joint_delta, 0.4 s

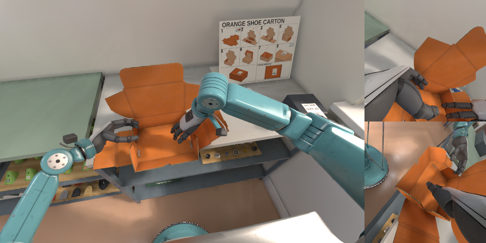R joints 59 31 -60 114 50 -95 -14, 444 -127 876, 13 -46 -88, 25 87 -42, 25, tips 56 104 74, 33 137 102, 4 151 104. L joints 10 28 -14 109 77 -43 44, 474 99 896, -1 -98 -19, -97 -3 24, 56, tips 15 -11 124, 21 -83 125, 5 -80 124. Torso joints 283. Base. Head -10 52. Camera 151 -13 1330, 61 -11 -79, -17 -99 0

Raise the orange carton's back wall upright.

R488548625508699505480504t500500500i494506495m500503498 L501501498494502493505501t500500500m496498501 B500500500 E501500
